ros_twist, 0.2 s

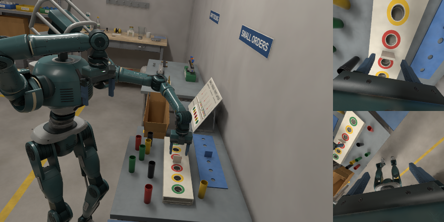R 400 -113 1301, 0 0 -100, 0 -100 0, 110. L 564 278 929, 1 0 -100, 82 57 0, 72. Base. Camera 1046 -675 1685, -47 76 -44, 81 57 12

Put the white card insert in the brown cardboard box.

right_twist: {linear: {x: 0.000, y: 0.000, z: 0.000}, angular: {x: 0.00, y: 0.00, z: 0.00}}
right_gripper: {position: 0.110}
left_twist: {linear: {x: 0.003, y: -0.002, z: -0.130}, angular: {x: 0.00, y: 0.00, z: 0.00}}
left_gripper: {position: 0.059}
cmd_vel: {linear: {x: 0.000, y: 0.000}, angular: {z: 0.00}}
